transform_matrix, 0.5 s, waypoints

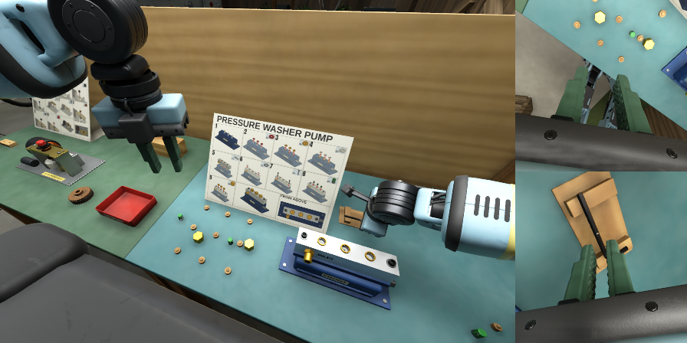R 569 -165 60, 47 -9 -88, 87 -13 48, 13. L 351 277 315, 0 0 -100, 42 -91 0, 28. Base. Camera 155 28 547, 69 25 -68, 34 -94 0
right matrix: 0.153 0.867 0.474 0.569 0.988 -0.128 -0.085 -0.165 -0.013 0.481 -0.876 0.060; gripper: 0.013
left matrix: 0.908 0.419 0.001 0.351 0.419 -0.908 -0.001 0.277 0.000 0.001 -1.000 0.315; gripper: 0.028
base: 0.000 0.000 0.000

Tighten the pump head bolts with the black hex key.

right matrix: 0.004 0.863 0.505 0.573 1.000 -0.006 0.002 -0.164 0.005 0.505 -0.863 0.053
left matrix: 0.908 0.419 0.000 0.351 0.419 -0.908 0.000 0.276 0.000 0.000 -1.000 0.314
